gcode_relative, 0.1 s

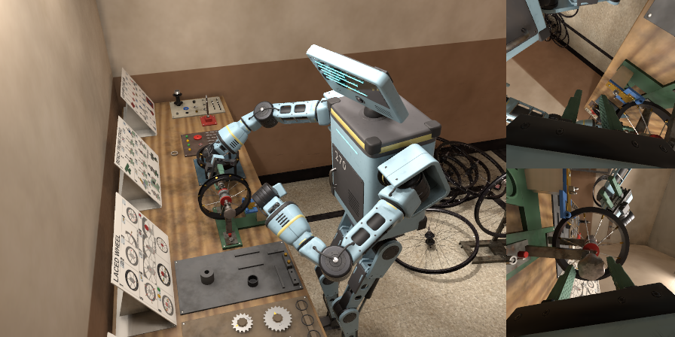R 523 -250 153, 1 100 0, -31 0 95, 58. L 349 -49 193, -36 -70 -61, 87 -1 -50, 32. Base. Camera 711 1093 1166, -20 -79 -58, -97 25 -1

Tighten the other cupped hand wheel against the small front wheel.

T1 G91 G1 X0.0 Y0.0 Z-0.1 A0.1 B-11.4 C0.0 S58.2
